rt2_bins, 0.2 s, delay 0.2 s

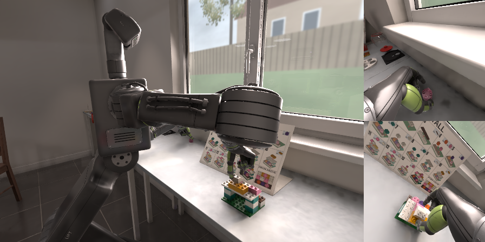R 394 -217 881, -8 -3 -100, 96 25 -8, 27, tips 15 17 124, 15 76 126, 7 43 74, -10 40 66, -22 39 59. L 522 495 802, 50 -6 -87, -13 -99 0, 30, tips 15 -16 124, 15 -78 126, 6 -44 74, -10 -40 66, -21 -39 60. Base. Camera -19 -738 1234, 35 91 -22, 93 -37 -3

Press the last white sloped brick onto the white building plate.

0 128 128 126 128 128 128 205 128 129 128 128 126 128 128 128 128 128 128 128 128 128 128 128 128 128 128 128 128 174 128 128 128 128 128 128 128 128 128 128 128 128 128 128 128 128 128 128
